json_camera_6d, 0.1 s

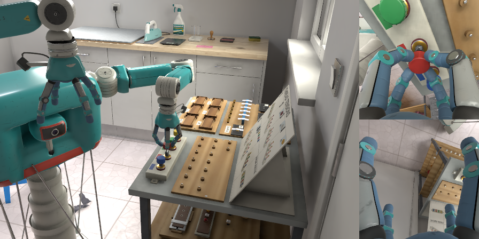R -249 -24 737, -2 91 42, 67 -31 68, 126, tips 0 -73 123, 72 0 123, 0 72 123, -72 0 123. L -45 85 1151, -3 90 43, 100 -1 8, 25, tips 0 19 123, 18 0 123, 0 -19 122, -19 0 123. Base. Camera 1450, 2 -91 -42
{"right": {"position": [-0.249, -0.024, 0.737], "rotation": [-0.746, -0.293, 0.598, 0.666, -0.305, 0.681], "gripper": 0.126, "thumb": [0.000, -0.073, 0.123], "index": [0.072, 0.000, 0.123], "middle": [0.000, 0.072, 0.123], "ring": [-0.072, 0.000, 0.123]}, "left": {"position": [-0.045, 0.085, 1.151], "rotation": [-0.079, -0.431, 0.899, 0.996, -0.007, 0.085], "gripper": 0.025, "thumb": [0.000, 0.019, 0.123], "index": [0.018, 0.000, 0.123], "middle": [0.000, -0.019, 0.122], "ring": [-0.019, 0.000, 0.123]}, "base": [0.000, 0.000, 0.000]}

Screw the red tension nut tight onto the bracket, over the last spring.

{"right": {"position": [-0.249, -0.024, 0.737], "rotation": [-0.746, -0.292, 0.598, 0.666, -0.305, 0.681], "gripper": 0.126, "thumb": [0.000, -0.073, 0.123], "index": [0.072, 0.000, 0.123], "middle": [0.000, 0.072, 0.123], "ring": [-0.072, 0.000, 0.123]}, "left": {"position": [-0.045, 0.092, 1.155], "rotation": [-0.088, -0.426, 0.901, 0.996, -0.015, 0.090], "gripper": 0.010, "thumb": [0.000, 0.013, 0.121], "index": [0.009, 0.000, 0.119], "middle": [0.000, -0.011, 0.119], "ring": [-0.009, 0.000, 0.119]}, "base": [0.000, 0.000, 0.000]}
